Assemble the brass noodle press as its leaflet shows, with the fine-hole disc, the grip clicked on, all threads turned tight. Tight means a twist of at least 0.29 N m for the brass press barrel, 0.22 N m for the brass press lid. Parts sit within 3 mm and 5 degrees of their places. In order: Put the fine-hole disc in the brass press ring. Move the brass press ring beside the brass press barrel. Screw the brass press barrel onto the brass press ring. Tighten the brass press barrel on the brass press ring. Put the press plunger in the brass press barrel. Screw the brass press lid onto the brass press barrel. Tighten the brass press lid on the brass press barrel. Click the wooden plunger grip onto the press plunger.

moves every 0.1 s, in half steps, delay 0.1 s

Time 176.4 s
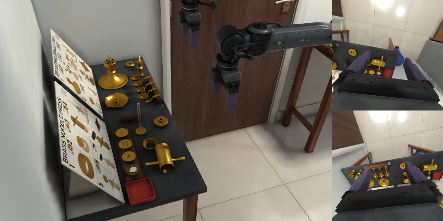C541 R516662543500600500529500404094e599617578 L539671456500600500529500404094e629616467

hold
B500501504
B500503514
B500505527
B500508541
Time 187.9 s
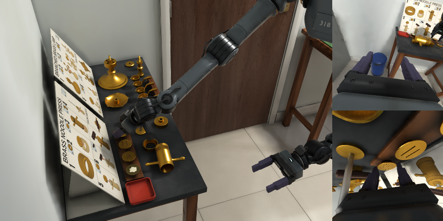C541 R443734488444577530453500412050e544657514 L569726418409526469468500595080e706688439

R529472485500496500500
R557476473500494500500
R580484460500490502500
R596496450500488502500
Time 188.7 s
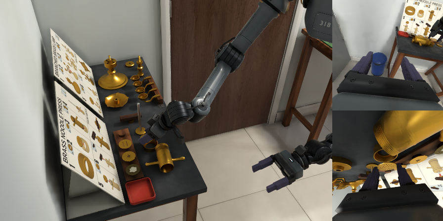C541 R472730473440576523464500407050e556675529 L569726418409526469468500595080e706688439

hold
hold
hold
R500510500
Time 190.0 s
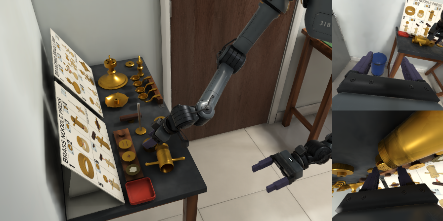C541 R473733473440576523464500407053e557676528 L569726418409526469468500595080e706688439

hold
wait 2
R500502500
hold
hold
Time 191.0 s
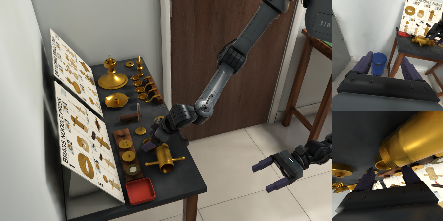C541 R473734472442579519469500405074e558677529 L569726418409526469468500595080e706688439

R500520502496488492500
R500516498498494496500
R502508498
hold
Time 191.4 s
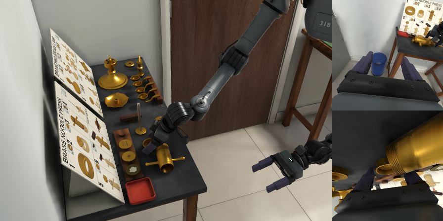C541 R473738472445583513478500403078e561679531 L569726418409526469468500595080e706688439

R498500500500500500460
R500500500500500500460
R500500500500500500460
hold
R500500500500500500460
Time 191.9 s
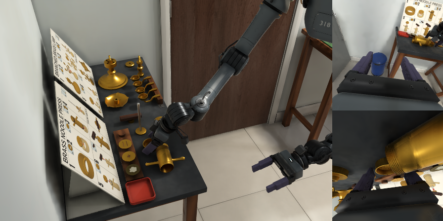C541 R473738472445583513478500403075e561679531 L569726418409526469468500595080e706688439

R500500500500500500460
R500500500500500500490
R500500500500500500490
R500500500498500500490
hold
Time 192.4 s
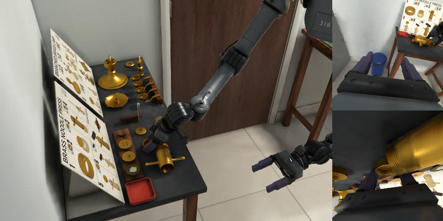C541 R473738472445583512478500403059e561679531 L569726418409526469468500595080e706688439

hold
hold
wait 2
R508474504
R518446507
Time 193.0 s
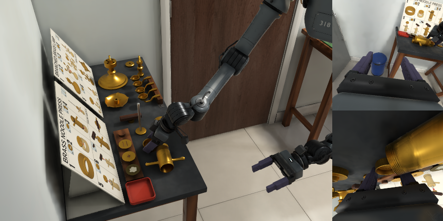C541 R473738472446583512478500403059e561679531 L569726418409526469468500595080e706688439

R533424513
R545418516
R559448521
R567488523
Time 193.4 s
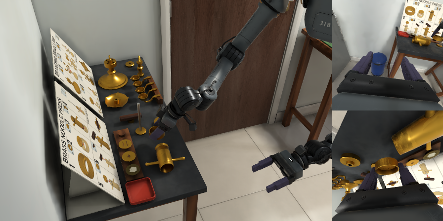C541 R481722475445583511478499402059e559680541 L569726418409526469468500595080e706688439

R565536523
R557570519
R543576512
R526562507
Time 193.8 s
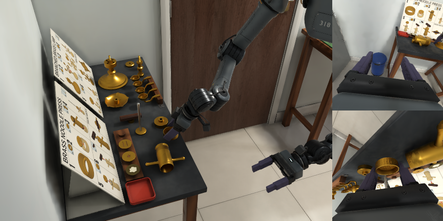C541 R494731480445583512478499403059e561682550 L569726418409526469468500595080e706688439

R512536503
R502514502500500500515
hold
hold
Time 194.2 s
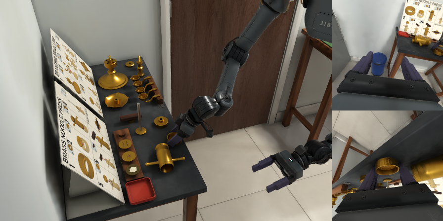C541 R497738480445583512478500403059e566684550 L569726418409526469468500595080e706688439

hold
hold
hold
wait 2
R500478498496506496500
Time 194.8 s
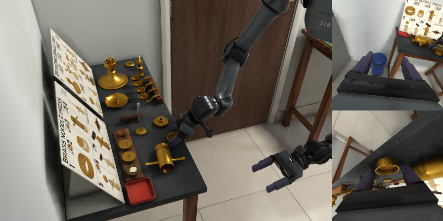C541 R497738480445583512478499403074e566684550 L569726418409526469468500595080e706688439

R500456494490514492500
R495442486481526489500
R493442478473540483497
R491452466469552477500
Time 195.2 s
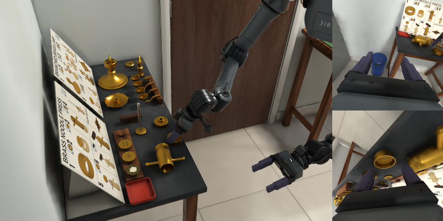C541 R496730479451587511467493406074e564684549 L569726418409526469468500595080e706688439

R488468456469558473500
R482484445471562471500
R479494439475564471500 L500500500
R479498437481564471500
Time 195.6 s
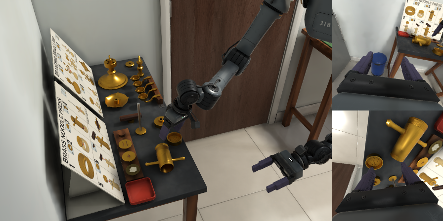C541 R493723468476597505424485437071e563678524 L569726418409526469468500595080e706688439

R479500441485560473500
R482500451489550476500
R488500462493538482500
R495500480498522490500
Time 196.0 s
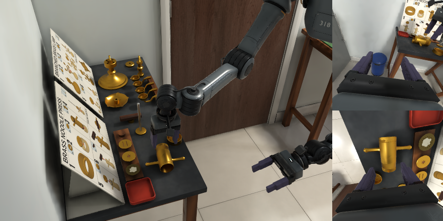C541 R489723456497600500403497475071e558664504 L569726418409526469468500595080e706688439

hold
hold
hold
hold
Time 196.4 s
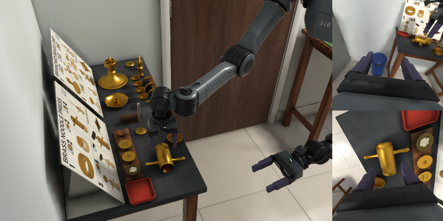C541 R488723455500600500402500481071e558662503 L569726418409526469468500595080e706688439

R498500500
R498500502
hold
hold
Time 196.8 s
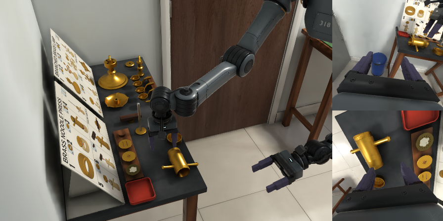C541 R488723455500600500402500481071e558662503 L569726418409526469468500595080e706688439

hold
R525500487500492500500
R549500476500486500500
R563502471500484498500
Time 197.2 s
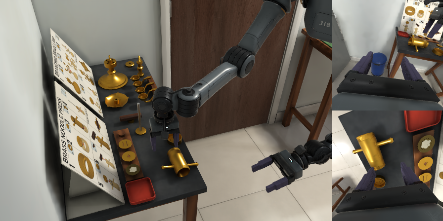C541 R491722453500600500403500477071e559663503 L569726418409526469468500595080e706688439

R557502475500484498500
R533500487500490500500
R510500496
hold
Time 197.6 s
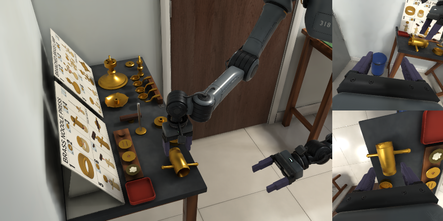C541 R501723449500600500405500469071e564668505 L569726418409526469468500595080e706688439

hold
R500518500
R500540500
R500552500
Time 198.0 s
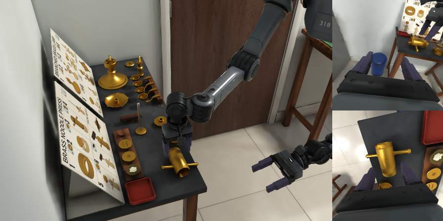C541 R501726449500600500405500469071e564668504 L569726418409526469468500595080e706688439

R500552500
R498544500
R498534500
R500520500
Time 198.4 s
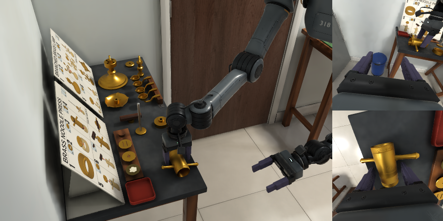C541 R501736449500600500405500469071e567668501 L569726418409526469468500595080e706688439

R500510500
hold
hold
R500498500500500500460
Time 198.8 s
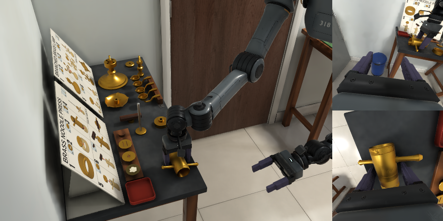C541 R501738449500600500405500469071e567667500 L569726418409526469468500595080e706688439

R500500500502500500460
R500500500502500500460
hold
hold
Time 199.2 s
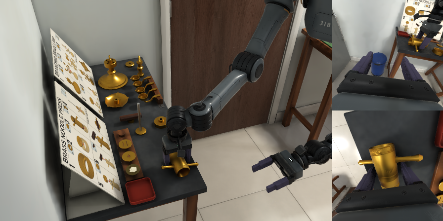C541 R501738449500600501405500469065e567667500 L569726418409526469468500595080e706688439

R498500502498500500460
R498500500498500500490
R500500500500500500490
R500500500500500500490
hold
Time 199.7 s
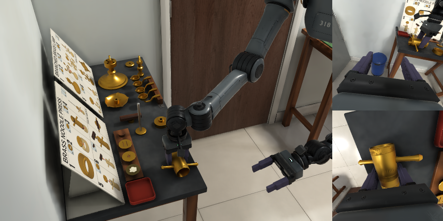C541 R501738449500600500405500469051e567667500 L569726418409526469468500595080e706688439

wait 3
R500482502
R500460502
R498440498e487506517
R496426498
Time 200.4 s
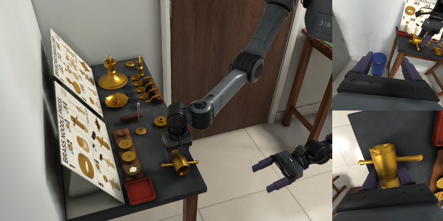C541 R501734449500600500405500469051e567668501 L569726418409526469468500595080e706688439

R498418498
R498416498
R500418498
R500418500
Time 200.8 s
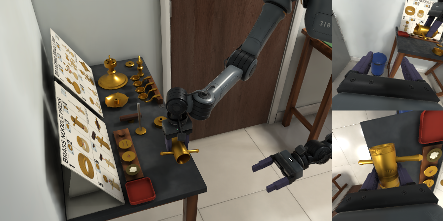C541 R501718449500600500405500469051e561668506 L569726418409526469468500595080e706688439

R500426500
R498432498e487498515
R500442498e508514510
R500454500500500500500e520518501
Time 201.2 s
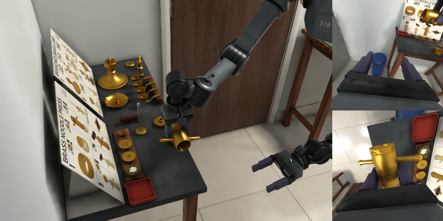C541 R501700449500600500405500469051e556667511 L569726418409526469468500595080e706688439

R500466500e528516491
R498478500e522510489
hold
hold
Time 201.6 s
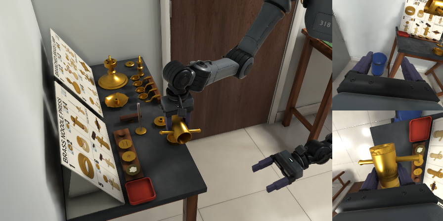C541 R501694449500600500405500469051e560669510 L569726418409526469468500595080e706688439

hold
hold
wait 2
R500496498
hold
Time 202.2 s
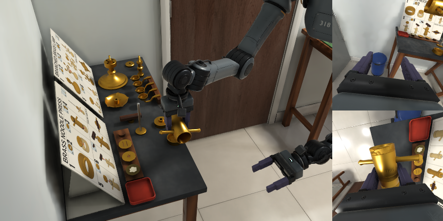C541 R501694449500600500405500469051e560669510 L569726418409526469468500595080e706688439

hold
hold
B499497496
B494488483
B488475466
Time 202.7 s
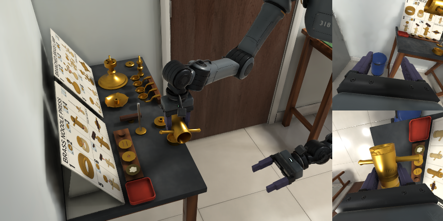C541 R501694449500600500405500469051e560669510 L569726419408526469468500595080e705688439

B482463450
B478457442
B478458442
B481463449
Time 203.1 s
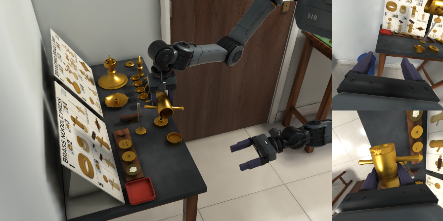C541 R486694487500600500402500482051e554669539 L549726447405525482481500598080e688688449

B487473463
B494487481
hold
hold
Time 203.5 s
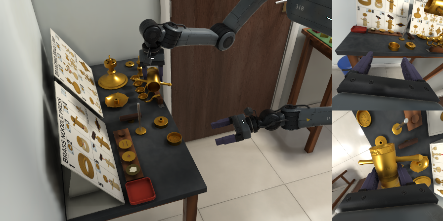C541 R478694521500600500400500494051e551669564 L536726475404526493493500600080e675688458

hold
hold
hold
hold
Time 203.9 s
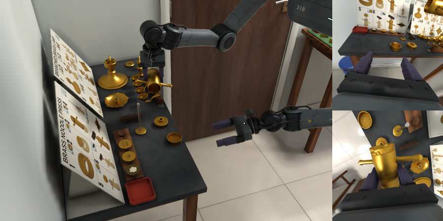C541 R479694519500600500400500494051e551669563 L537726472404526493493500600080e675688458

hold
hold
hold
R502502494496478504500
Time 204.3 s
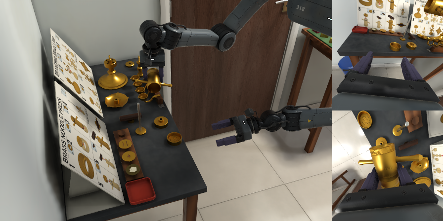C541 R479694519500600500400500494051e551669563 L537726472404526493493500600080e675688458

R503508486490454510500
R507514482489436517500
R507516478489422521500
R507516476491414526500
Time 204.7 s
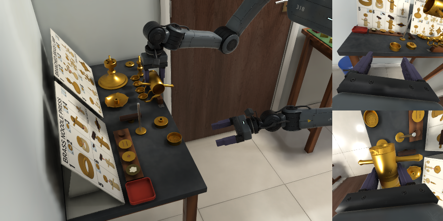C541 R480697516492599492410490457051e559675562 L537726472404526493493500600080e675688458

R509516474491412530500
R509518476495414532500
R509518476500416534500
R507516476502416538500
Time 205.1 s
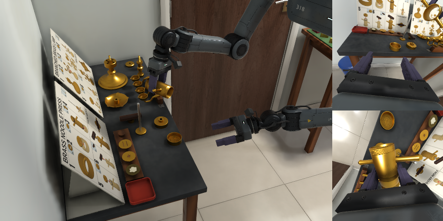C541 R482700511481596480452473416051e568680561 L537726472404526493493500600080e675688458

R507514476504418542500
R509516476508420544500
R509516476510422546500
R507514476512424550500e510518546
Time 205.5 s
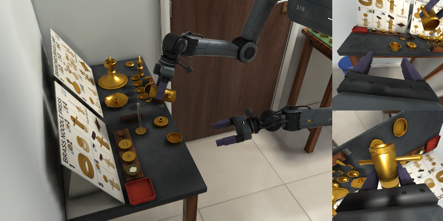C541 R484705505467588466528475407051e578685564 L537726472404526493493500600080e675688458

R507514478514426553500
R507514480518428555500
R509514478521430557500
R509514476523434559500
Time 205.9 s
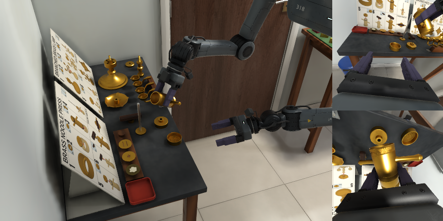C541 R485708500456578455573503432051e576688577 L537726472404526493493500600080e675688458

R509514476525436561500e458482600
R509514478527440565500e460476586
R509514478527444567500e461470572
R509514480529448569500
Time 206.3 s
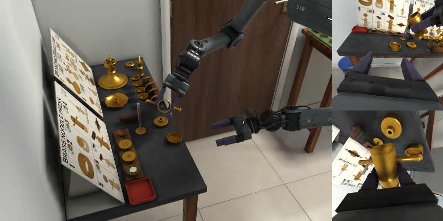C541 R488712494446563444582556484051e565683602 L537726472404526493493500600080e675688458

R507512480531452573500
R507512480533456575500
R507512480535460575500
R507512480537464576500
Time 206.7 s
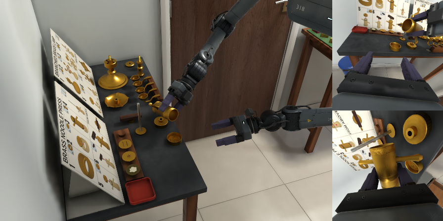C541 R491715489439546436539588526051e558677607 L537726472404526493493500600080e675688458

R507512480540466578500
R509512480540470578500
R509512480540474580500
R511512479542478580500
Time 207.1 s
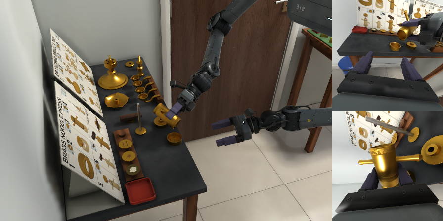C541 R492718485434530431484584552051e555676604 L537726472404526493493500600080e675688458

R511512479542484580500
R509512480542488580500
R511514479539492576500
R509514484533496563500
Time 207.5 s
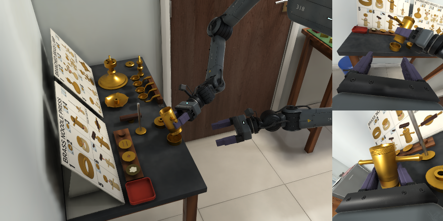C541 R495721480431511428436538567051e555677595 L537726472404526493493500600080e675688458

R507512488524498545500
R502506494513500523500
hold
hold
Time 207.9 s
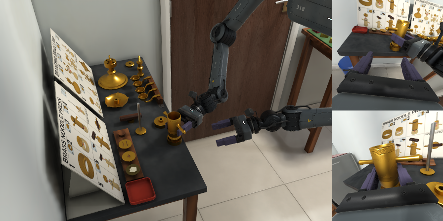C541 R497724478431500428428501569051e557679586 L537726472404526493493500600080e675688458

hold
R500504500
R500506500498500502500
R500508500
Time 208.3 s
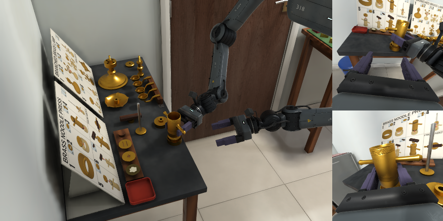C541 R496724478431500428428501569051e557679586 L537726472404526493493500600080e675688458

R500512500
R500514500
R500514500
R500510500
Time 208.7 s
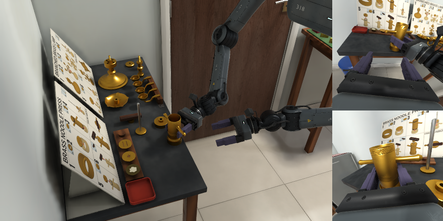C541 R497727478431499428428501569051e559680583 L537726472404526493493500600080e675688458

hold
R500502500
hold
R500502500500500500518
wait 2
